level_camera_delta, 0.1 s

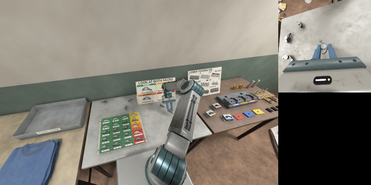R 289 732 546, 17 74 -65, -99 11 -13, 23. Base. Camera 788, 0 68 73, 100 0 0

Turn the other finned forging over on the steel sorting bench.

R490488501518501493495 B500500500
